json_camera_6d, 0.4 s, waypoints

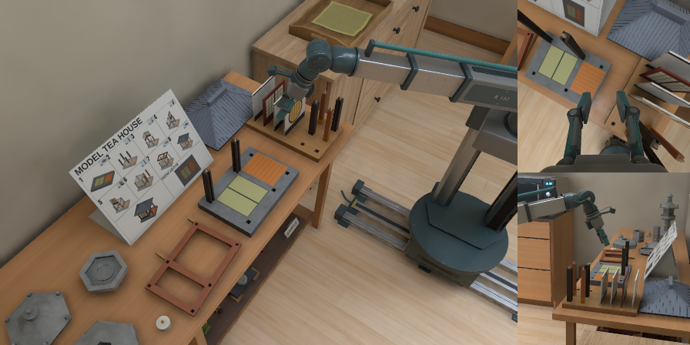R 72 -200 1365, -42 55 72, 7 -77 63, 42. Base. Camera 1182, 0 -63 -78
{"arm": {"position": [0.072, -0.200, 1.365], "rotation": [-0.905, -0.316, -0.287, 0.070, -0.773, 0.631], "gripper": 0.042}, "base": [0.000, 0.000, 0.000]}

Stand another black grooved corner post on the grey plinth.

{"arm": {"position": [0.175, -0.260, 1.431], "rotation": [-0.777, -0.629, -0.030, 0.519, -0.667, 0.534], "gripper": 0.042}, "base": [0.000, 0.000, 0.000]}
